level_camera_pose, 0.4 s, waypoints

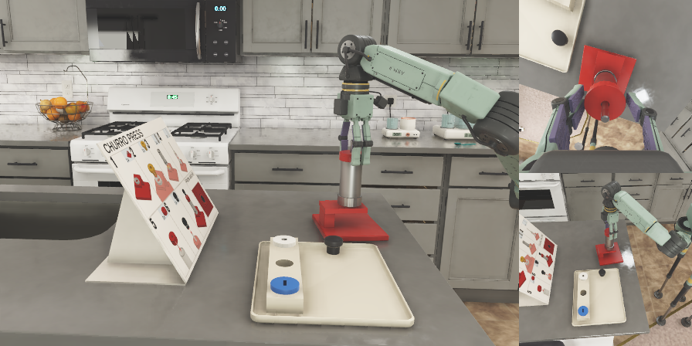R 224 210 1091, 0 100 0, -32 0 95, 69. Base. Camera 400, 0 23 97, 100 -1 0
R556553523500600500468500595069 B500500500

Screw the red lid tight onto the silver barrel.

R556553523500600500406500535069
